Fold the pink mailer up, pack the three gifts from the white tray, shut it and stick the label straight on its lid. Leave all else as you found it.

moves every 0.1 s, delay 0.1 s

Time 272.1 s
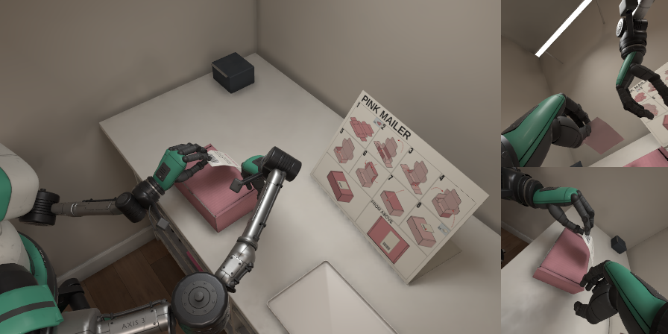C549 R496721424503600502452500587029t515525624i521569625m504569625r487569621l473572609e473681329 L465711440573534559474594478000t516457623i521446624m504446624r488450620l473447609e345747430

hold
hold
R497499504 L501503498500499500500
R494500509 L504508497500497500500
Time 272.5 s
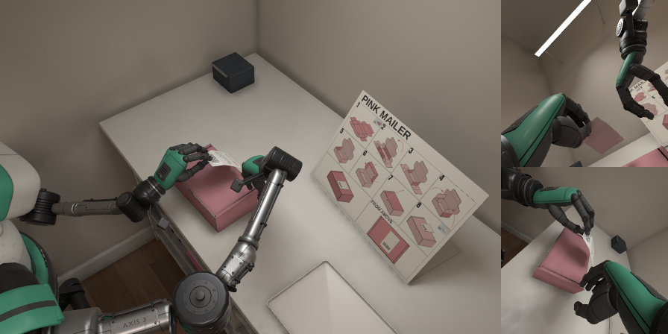C549 R496721424503600502452500588029t515525624i521569625m504569625r487569621l473572609e473681329 L465711440573534560474594478000t516457623i521446624m504446624r488450620l473447609e345747430

R491501515 L506515497500496500500
R490501518 L505520497500496500500
R489501519 L500522496
R491501517 L496522495
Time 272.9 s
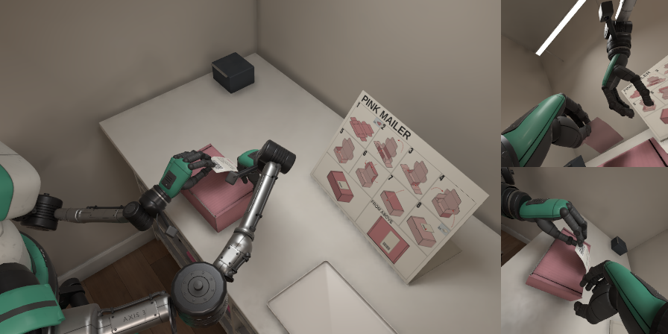C549 R492722431502600502452500587029t515525624i521569625m504569625r487569621l473572609e471681335 L467718439570534563475594477000t516457623i521446624m504446624r488450620l473447609e346749426

R493502515 L492521494
R494502513 L491521493
R494502512 L492520493
R495501511 L493519494
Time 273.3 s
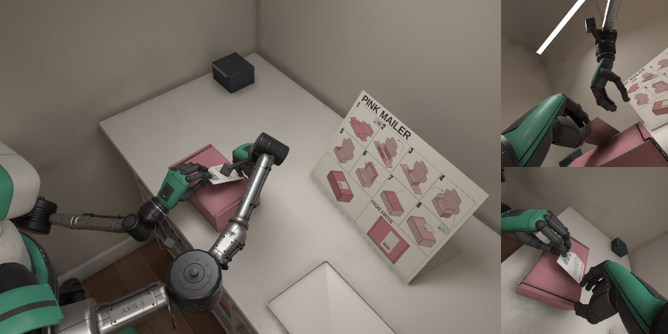C549 R490723436503600501452500587029t515525624i521569625m504569625r487569621l473572609e470682340 L464726436570534563475594477000t516457623i521446624m504446624r488450620l473447609e343750425

R496501509 L495514496
R497501506 L497509498t500487495i499510497m501505498
L499505499
R500500501501500500500
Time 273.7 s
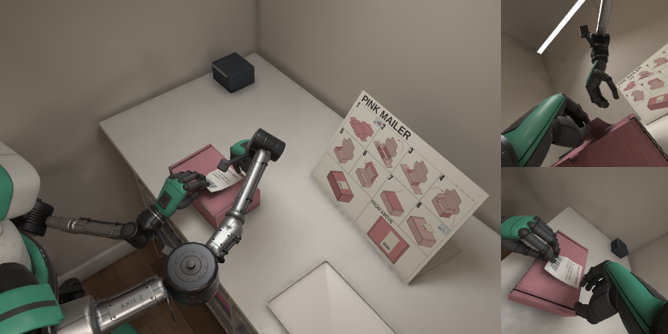C549 R488723440503600502452500587029t515525624i521569625m504569625r487569621l473572609e468682343 L462731435570534563475594477000t515457623i521446625m504446624r488450620l473447609e340750424

Lt500486494i500511496l500501500
hold
R499499501
R495501505
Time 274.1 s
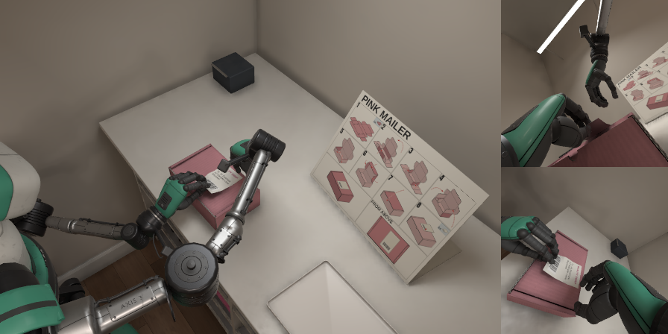C549 R488723440503600502452499587029t515525624i521569625m504569625r487569621l473572609e468682343 L462732435570534563475594477000t515457623i521447625m505446624r488450620l473448609e340750424

R489504512
R480509521e491500517 L499499501500501500500
R474513528e487501522 L499499502
R476517526 L499499502500501500500
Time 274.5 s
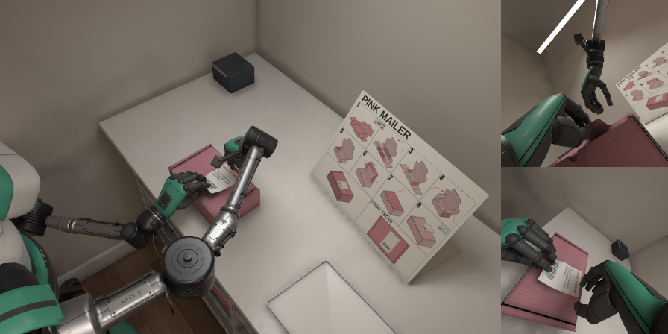C549 R483726446502600502451499587029t515525624i521569625m504569625r487569621l473572609e466682347 L462732435570534563474594477000t516457623i522447625m505446624r488450620l473448609e340750425

R483520519 L499500502501501500500
R492520510
R497518503
R500513500
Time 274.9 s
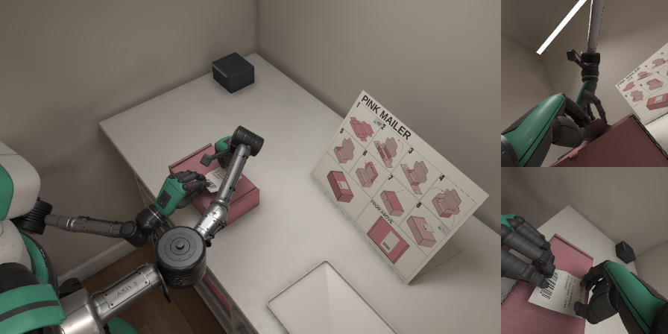C549 R477734453502600502452499587029t515525624i521569625m504569625r487569621l473572609e461685354 L462732436571534562474594478000t515457623i522447625m505446624r488450620l473448609e339750426

R500508499
R500508500
R500507500
R499504499t500501500
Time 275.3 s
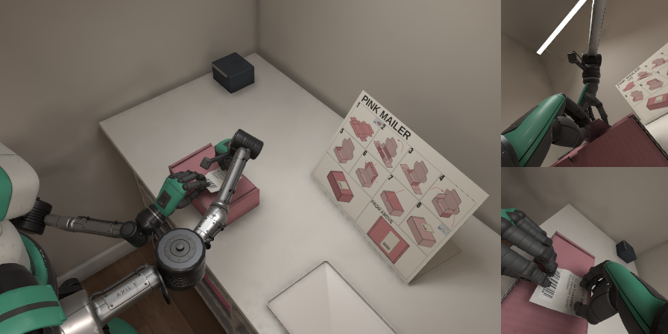C549 R476735453503600503452499588029t515525624i521568625m504569625r487569621l473572609e461687354 L462732436571534562474594478000t515457623i522447625m505446624r488450620l473448609e339750426

R498501497500499500500t501505499i500499500m500499500
R494498494t501510498i500496499m500498499
R490495491t502512497i500495499m500497499 Lt501485494i498511495
R489496491t500496501i500501501m500501500
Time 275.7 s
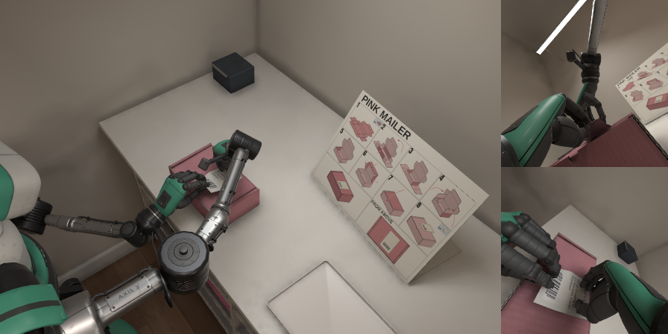C549 R475735452503600502451499587021t515531623i521566624m504567625r487569621l473572609e462687352 L462732436571534562474594478000t515457623i522447625m505446624r488450620l473448609e339750426

R491501492 L501500500
R494506494i500504501m500502501
R497508497
R498508499
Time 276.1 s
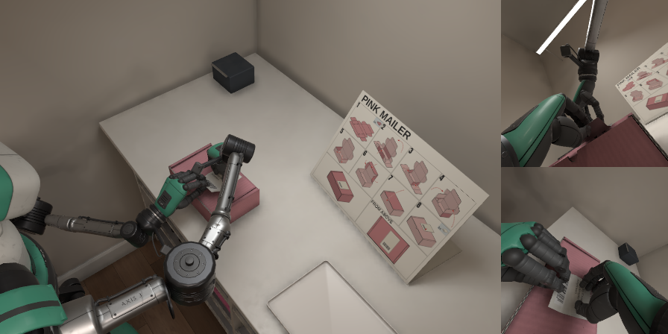C549 R471735449503600503451499587026t514527624i521567625m504569625r487569621l473572609e466687347 L462732436571534562474594478000t515457623i520447625m505446624r487449621l473448609e339750426

R499507499t501496501
Li500510496m500503499r501504498
Rt501496501i500502501
Ri500503501
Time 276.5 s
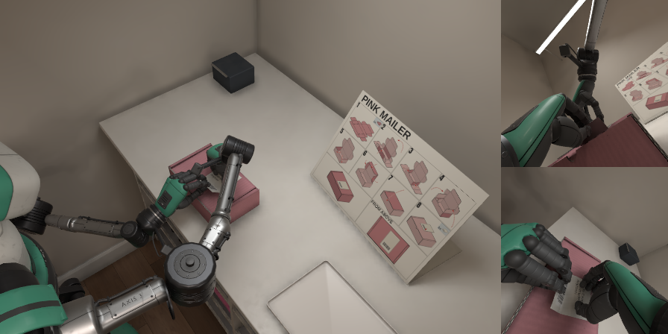C549 R471735449503600503451499587026t514527624i521567625m504569625r487569621l473572609e466687346 L462732436571534562474594478000t515458623i520447625m505446625r487447622l473448609e339750426

hold
Rt502495501
Ri501504501
hold
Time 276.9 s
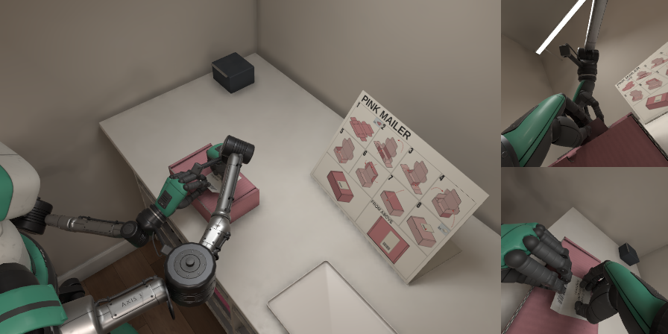C549 R471735449503600503451499587026t514526624i521567625m504569625r487569621l473572609e466687346 L462732436571534562474594478000t515458623i520447625m504446625r487447622l473448609e339750426

Ri501505501
Rt502494501 Lt501488495i500507497m500502499r501504498
L500498500t500496499i500502499m500501500r500501499
L500497500t500501500i500499500m500499500r500499500l500499500
Ri500505500 L500496500t500501500i500499500m500498500r500499500l500498500
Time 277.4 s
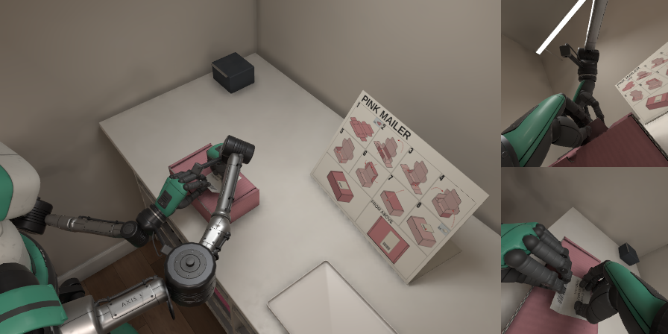C549 R471735449503600503451499587028t515526624i521568625m504569625r487569621l473572609e466687346 L462732436571534562474594478000t515458623i521447625m504446625r487446622l473448609e339750426

Rt501495501 L499496500t500499500m500500499r500501500l500499500
L499497499t500498499i500499500m500499500r500499500l500499500
L499497499t500500499i500496500m500496500r500496500l500496500
Ri500501501 L498498498t499507499i500491501m500491501r500489500l500489500
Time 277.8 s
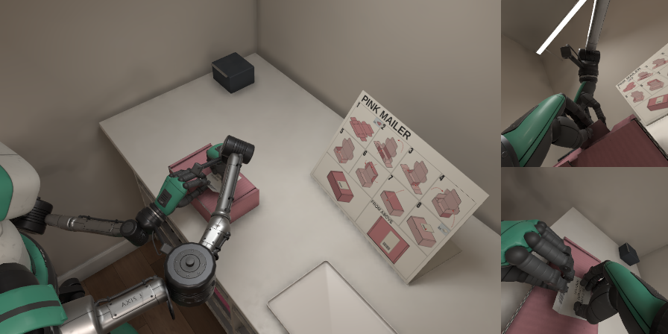C549 R471735449503600503451499587031t515524624i521571625m504569625r487569621l473572609e466687347 L462731436571534562474594478002t516463625i520446625m504445625r487446622l473447609e339750426

Rt501496501 L495499496t499508499i500491501r500491500l500489500
Ri500500501 L490499492t499507498r500493500l499491500e492499501
L486499488m500498500r500498500e489500501
Ri499499500 L480498484l500498500
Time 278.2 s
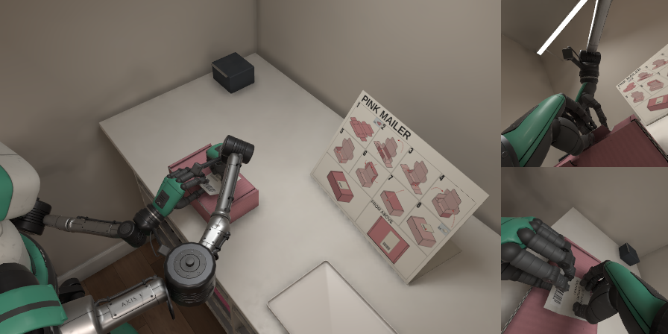C549 R471735449502600503451499587032t518523625i522571626m504569625r487569621l473572609e466687346 L460730434571534562474594478022t515474625i520437626m504437625r487436622l473436609e338750426

Rt496500500 L476498480t499497499l500499500
Rt494501500 L478497480t499496499
Rt493502500 L483497484t499495499
Rt492503500 L490497490t499492499
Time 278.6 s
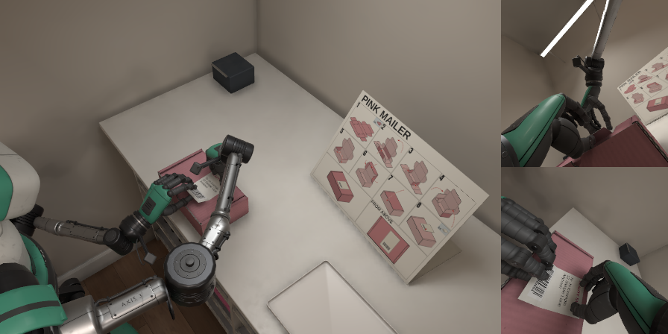C549 R470735449502600502451499587033t520521625i521569626m504569625r487569621l473572609e466687346 L452730428571533562475594478025t515477624i520437626m504436625r487435622l473434609e332750424

R503508500t491503499i499500500
Rt492503499i500499500 Lt500497501
Rt492503499 Lt501500501
Ri501499500
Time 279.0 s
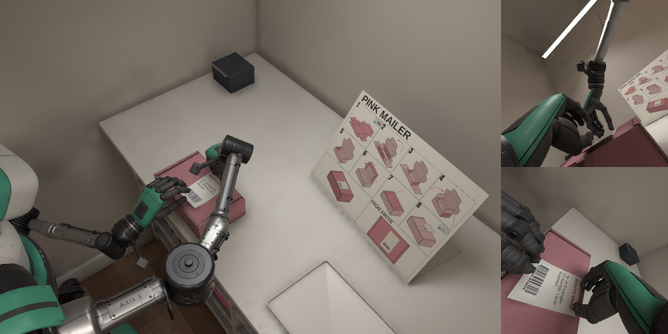C549 R470735449503600503451499587030t514524625i520569626m504569625r487569621l473572609e466687346 L449728426571533562475594478018t514470624i520437626m504436625r487435622l472433609e330750423

L501501501
L501501502
Rt497502500 L502502502
hold
Rt498501499
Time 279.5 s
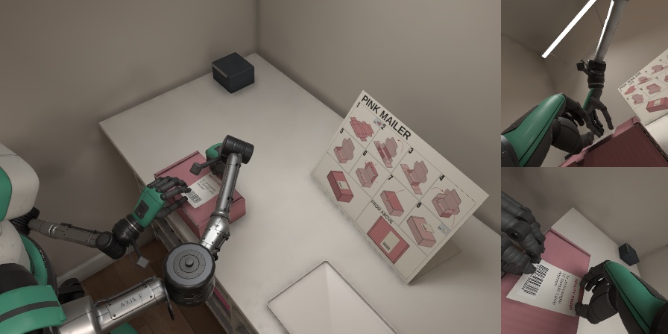C549 R471735449503600503451499587029t513525624i521569626m504569625r487569621l473572609e466687346 L450729426571534562475594478018t515470624i520437626m504436625r487435622l472433609e330750424

Rt499501499
Ri500498499
Rt500501500 L500500502499501501500t500502500i501498500m500498500r500498500l500498500
R502506499t501501500 L497498505
R501503499499501500500 L493496510500503500500t500504500i500496500m500496500r500496500l500496500
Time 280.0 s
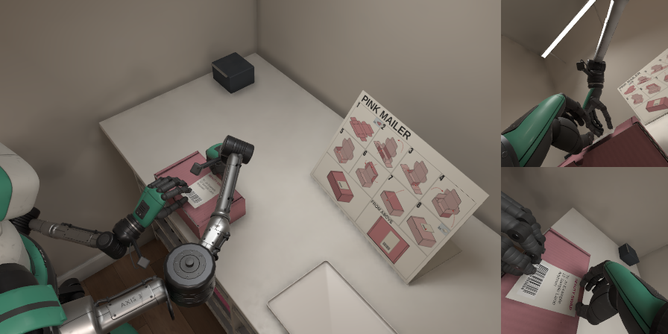C549 R471735449502600503451499587028t512526624i521569625m504569625r487569621l473572609e466687346 L450729426571534562474594478019t515470624i521436626m504436625r487435622l472433609e330750424

R500499499499502500500t502499501 L489493517500504500500t500504500i500496500m500496500r500496500l500496500
R499496499i500499501e502493496 L484490523499505500500
R496494497500501499500t502498501 L479488530499505500500t500504500i500496500m500496500r500496500l500496500
R492493494501501500500i500501500 L476489537500504501500e466469534
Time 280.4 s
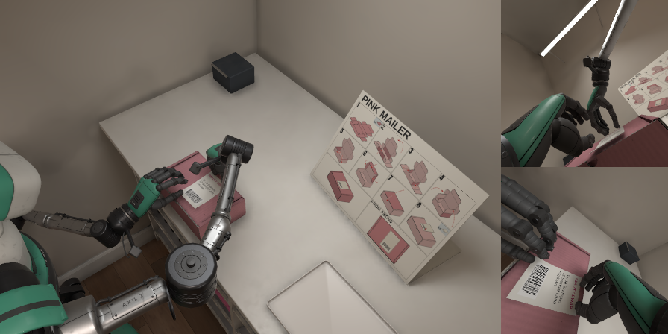C549 R471734448503600502453500588028t514525624i521568625m504569625r487569621l473572609e467685345 L445726434574535557472594478028t515475624i521432626m504431625r487430622l473428609e320744433

R489495491500501500500i500501500 L474491544500503501500t500504500i500496500m500497500r500497500l500497500
R487496490 L476493549499502501500t500503500m500497500r500498500l500498500
R486498489 L481496552499502501500t500504500i500497500m500497500r500497500l500497500
R485498488 L486496551499502501500i500497500m500497500r500497500l500497500
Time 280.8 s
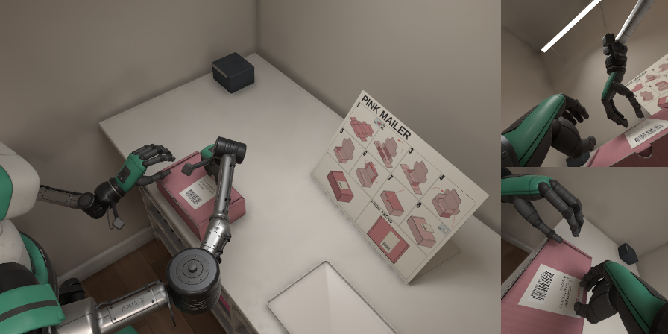C549 R466732445503600502453500589029t515525625i521569626m504569625r487569621l473572609e470684339 L435723453576537553470593479036t515479624i521427626m504427625r487427622l473425609e306727447

R483499486 L491497543t500503500r500497500l500497500
R481501484 L494498530500501501500m500498500
R478502482 L497499516
R477503483e506496482 L499499506500500500500
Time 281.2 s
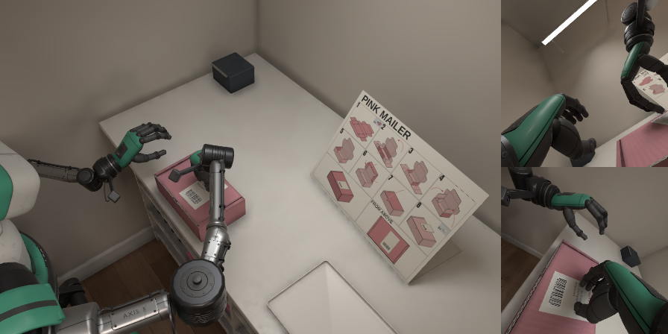C549 R460732440503600502454500589029t515525625i521569626m504569625r487569621l473572609e472684334 L432723467577538551468592479041t515482624i521425626m504425625r487424622l473422609e302718451

R479505484500500500500e505496485 L500500501
R484507488e503499489
R490508492
R494509496
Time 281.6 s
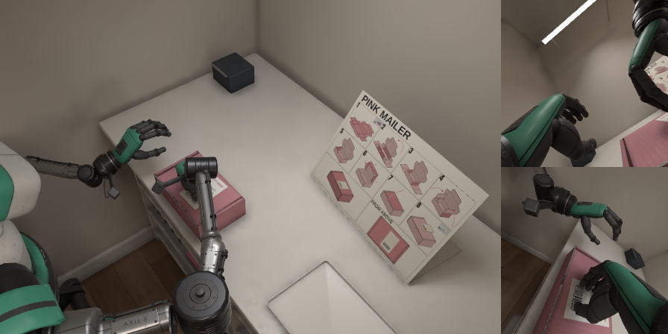C549 R451735433503600502454500589029t515525625i521569626m504569625r487569621l473572609e474683328 L431723469577538551468592479042t515482624i521425626m504424625r487424622l473422609e302717452

R498508498
R500506500
R503506502
R508506506
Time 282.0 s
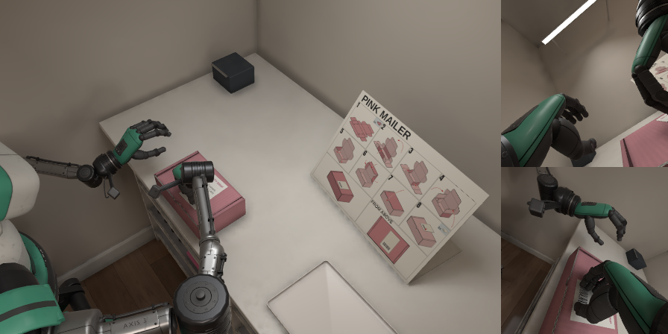C549 R450736432503600503454499589029t514524625i521568625m504569625r487569621l473572609e474683328 L431723469577538551468592479042t515482624i521425626m504424625r487424622l473422609e302717452

R515505510t501501499
R520505514t498502499
R522504516
R523504516500500500500t498501500
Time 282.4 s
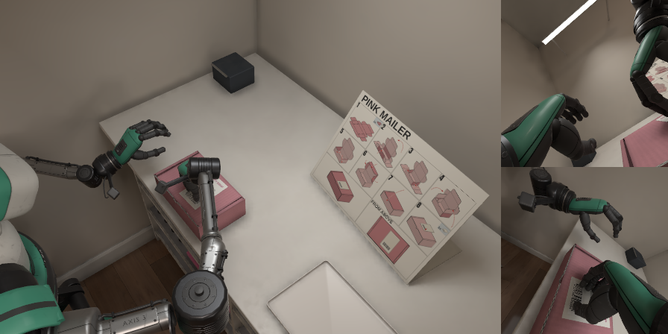C549 R454736436503600502453499589028t517525624i521567625m504569625r487569621l473572609e473685331 L431723469577538551468592479042t515482624i521425626m504424625r487424622l473422609e302718452

R523504516t498500500i499503500
R522504516e493501517
R519504514
R515504511i500502501
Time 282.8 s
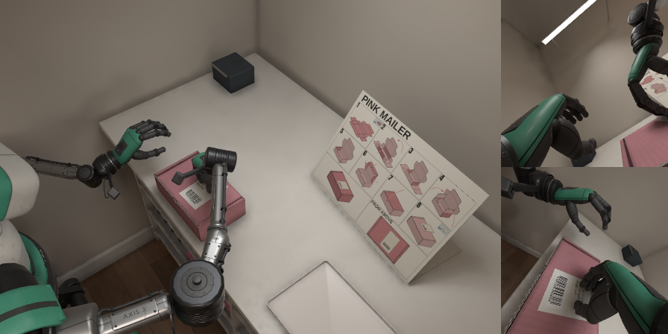C549 R462735442502600502453499588027t516526624i521568625m504568625r487569621l473572609e470686338 L431723469577538551468592479042t515482624i521425626m504424625r487424622l473422609e302718452

R509504506i500502501
R505504503t497499501m500501501
R504504501
Rt498498501
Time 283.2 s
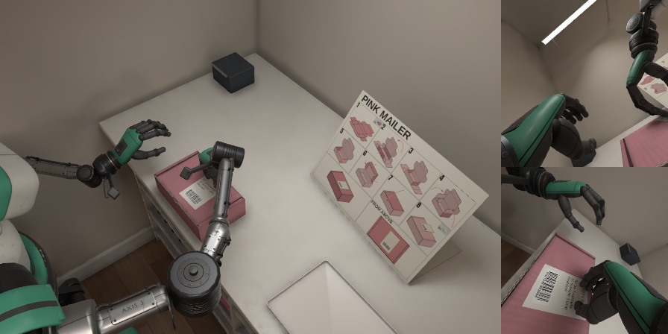C549 R466735445502600503453499588027t515526624i521568625m504568625r487569621l473572609e469686341 L431723469577538551468592479042t515482624i521425626m504424625r487424622l473422609e302718452

Ri500502501
R502505500m499501500
hold
Rm500501500
Rt498497500 L500500500
Rm501499500
Ri500502500
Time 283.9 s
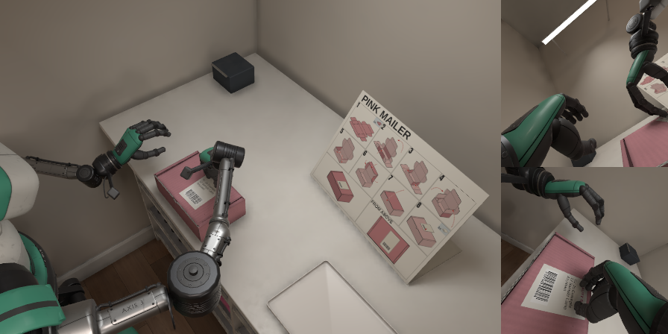C549 R466735445503600503454499589029t514525625i521569626m504569626r487569621l473572609e469686341 L431723469577538551468592479042t515482624i521425626m504424625r487424622l473422609e302717452

Rt499498500
Rt500498500
Lt500501500i500499500
R502502500 L500499501
R502498500m499501499 L500497502m500499500r500499500l500499500
R503490498t501498500 L499494503t500502500i500497499m500498500r500497500l500497500
R504481496501501500500i500502500m500502500r500502500l500502500 L498492503t500501500i500499500m500499500r500499500l500498500
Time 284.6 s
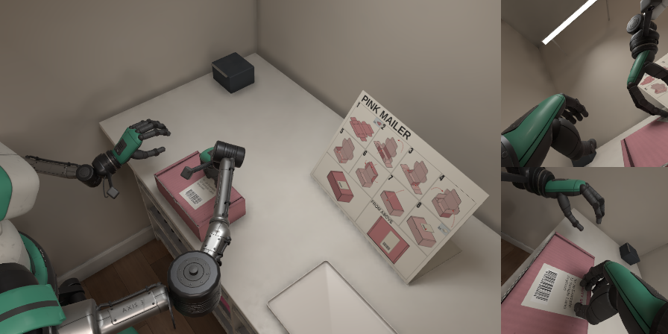C549 R467735445503600502453499588031t514523624i521570626m504569625r487569621l473572609e469686341 L431722469577538551468592479043t515483624i521424626m504424625r487423622l473422609e301717452

R506477488503503501500t501498500i500502500m500503501r500503500l500503500 L497491504t500504500i500496500m500496500r500496500l500496500
R508478479505505502500t501499500i500501500 L497490504t500502500i500499500m500499500r500499500l500499500
R511480471506507503500t500495500i500504500m500506500r500506500l500505500e514493459 L497489504t500505500i500495500m500495500r500495500l500496500
R513481467507508503500t500499500i500501500m500501500r500501500l500501500 L498490504t500501500i500499500m500499500r500499500l500499500
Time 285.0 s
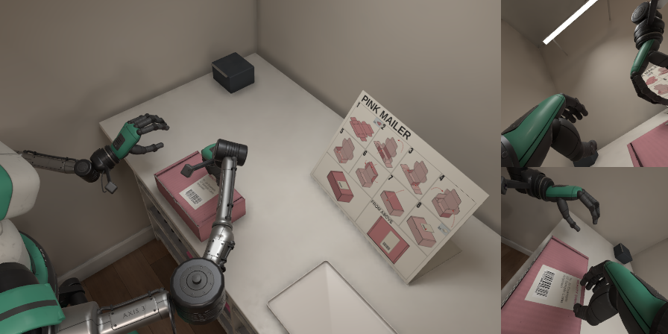C549 R469727441502600506457495590035t515522624i521572626m504571626r487572622l473574609e472683334 L430719471577538551468592479049t515485624i521421626m504421625r487420622l473418609e300713454

R514482465507508503500t500494500i500506500m500506500r500506500l500506500 L497490505t501505500i500495500m500495500r500495500l500495500
R514482465507508503500t500499500i500501500m500501500r500501500l500501500 L497489506t501501500i500499500m500499500r500499500l500499500
R513482465506508503500t500494500i500506500m500506500r500506500l500506500 L497489505t500506500i500494500m500494500r500494500l500496500
R513483465506509504500t500499500i500500499m500500499r501500500l499500500 L497490505t500501500i500499500m500499500r500499500l499500500
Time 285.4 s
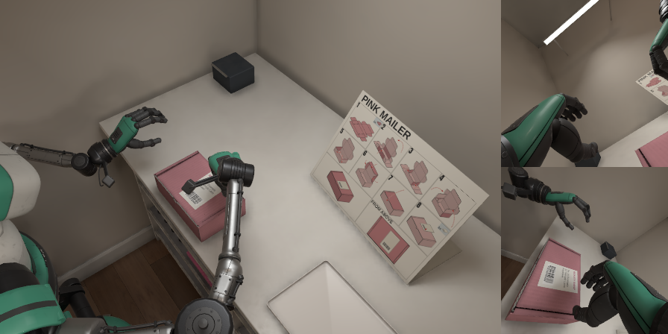C549 R474719427499599516468484593044t515517624i521576626m504576626r487577622l473579609e476682314 L429714473577538551468592479057t515489624i521417626m504417625r487416622l473414609e299708456

R513483465507509504500t500494500i500506500m500506500r500506500l499506500e497498456 L497490505t500506500i500494500m500494500r500494500l500498500
R513483465507508503500t500499500i500501500m500501500r500501500l500503500e494497456 L497490505t500502500i500499500m500499500r500499500l500499500
R513482467507507503500t500494500i500506500m500506500r500506500l500505500 L497490505t500506500i500494500m500494500r500494500l501496499
R512483469506507503500t500499500i500501500m500501500r500501500l500504500 L497490505t500502500i500499500m500499500r500499500l500497499
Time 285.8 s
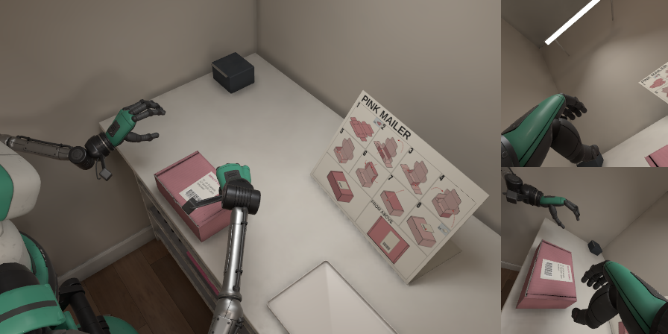C549 R480712413497596526481474595052t515513624i521580626m504580625r487581622l472584609e475681296 L428710475577538551468592479065t515493624i521412626m504413625r487412622l472412609e298703457

R509488475504506502500t500494500i500506500m500506500r500506500l500505500 L498493504t500505500i500496500m500496500r500496500l500495498
R506492483503504502500t500490500i500510500m500510500r500510500l500507499 L499495502t500503500
R503496492 L499498501
Rl500504499
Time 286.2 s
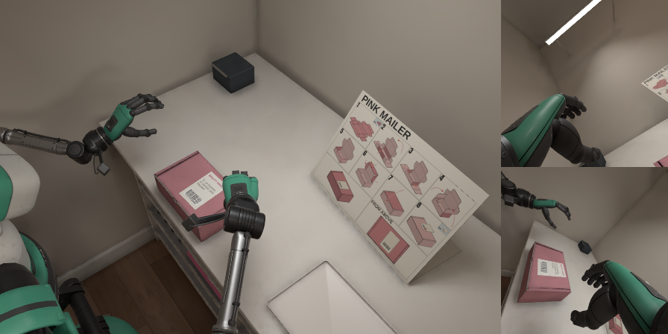C549 R484706403497594534490466593068t515506625i521589626m504589625r487589622l472591608e471682283 L427707477577538551468592479074t515498624i521409626m504409625r487408622l473406607e298697459

R501500500500500500500 Lm500499500
R500500500 L500499500
hold
hold
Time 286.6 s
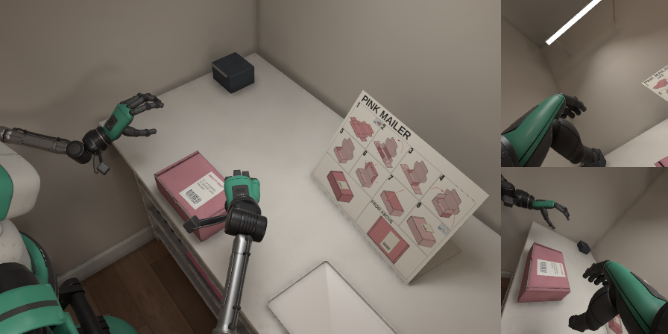C549 R484706403497594534490466593076t515501624i521592625m504592625r487593622l472594608e471682283 L426707477577538551468592479075t515499624i521408626m504408625r487408622l473406607e298697459

hold
hold
hold
hold
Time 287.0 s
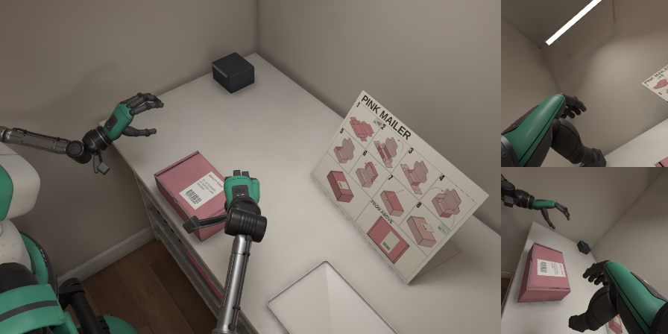C549 R484706403497594534490466593076t515501624i521592625m504592625r487593622l472594607e471682283 L427707477577538551468592479075t515499624i521408626m504408625r487408622l473406607e298697459

hold
hold
hold
hold
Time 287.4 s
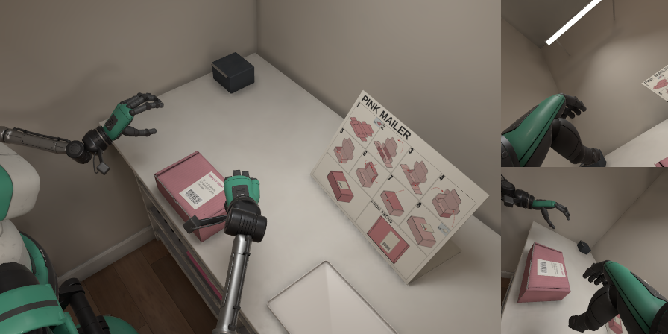C549 R484706403497594534490466593076t515501624i521592625m504592625r487593622l472594607e471682283 L427707477577538551468592479075t515499624i521408626m504408625r487408622l473406607e298697459

done
